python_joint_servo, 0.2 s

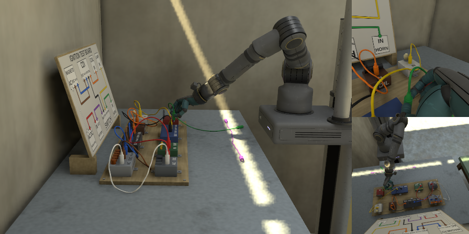R joints -73 53 -65 129 -16 -16 127, 527 36 79, 56 31 -77, 50 -87 1, 3, tips 15 27 90, 15 48 92, 6 37 53. Torso joints 519. Base. Camera 505 1514 470, 1 -97 -26, -100 -1 1
arm.servo_j([-1.269, 0.923, -1.128, 2.248, -0.282, -0.276, 2.221])
arm.gripper.move(0.003)
arm.move_thumb(0.015, 0.027, 0.090)
arm.move_index(0.015, 0.048, 0.092)
arm.move_middle(0.006, 0.037, 0.053)
torso.move(0.519)
base.move(0.000, 0.000, 0.000)

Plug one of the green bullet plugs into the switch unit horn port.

arm.servo_j([-1.245, 0.969, -1.090, 2.190, -0.253, -0.256, 2.233])
arm.gripper.move(0.000)
arm.move_thumb(0.016, 0.042, 0.083)
arm.move_index(0.018, 0.034, 0.083)
